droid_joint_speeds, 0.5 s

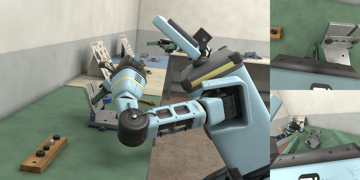R joints 123 115 -52 135 -24 35 -36, 363 -312 345, 68 73 -7, 73 -68 4, 110. L joints 108 33 -54 120 -129 103 58, 565 131 131, 64 -11 -76, -17 -98 -1, 13. Torso joints 283. Base. Camera 264 1355 473, 11 -97 -22, -99 -14 9

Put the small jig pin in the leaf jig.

[0.00, 0.00, -0.03, 0.01, 0.00, -0.01, -0.02, 0.00, 0.57, -0.58, -0.82, -0.28, 0.10, 0.02, 1.05, 1.00, 0.006, 0.000, 0.000, 0.000]
